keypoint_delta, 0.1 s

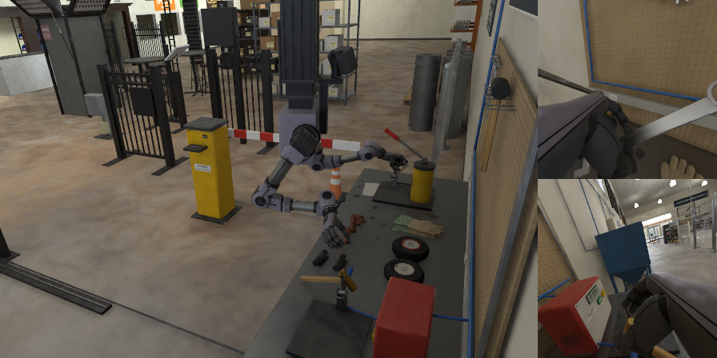R 270 911 1329, 55 59 -59, -66 -12 -74, 40, tips 14 19 125, 23 74 125, 5 74 125, -13 74 122, -34 74 109. L 722 904 2002, 38 76 -52, -91 20 -37, 6, tips 14 -30 109, 22 -57 111, 5 -45 63, -12 -43 55, -28 -40 50. Base. Camera 1196, -2 42 91, 100 5 0

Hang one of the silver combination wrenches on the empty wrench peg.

R480530503483515498485518508t501501500i500499500m500500500r500499500l500500501 L500499500505500503495502499t503488493i499507497m500500500r500500500l500500500
